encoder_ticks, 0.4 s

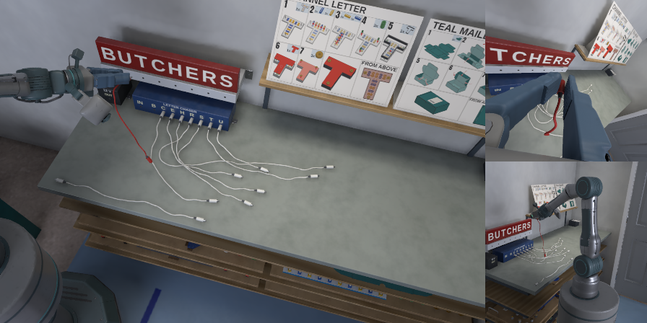R joints 25 2 123 62 -25 114, 537 -334 405, 62 -70 -36, -66 -71 24, 10. Torso joints 167. Base. Camera -294 -729 1255, 57 1 -82, 12 -99 7
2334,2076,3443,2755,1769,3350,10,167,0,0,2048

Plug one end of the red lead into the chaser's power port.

2179,2093,3424,2820,1742,3298,0,167,0,0,2048
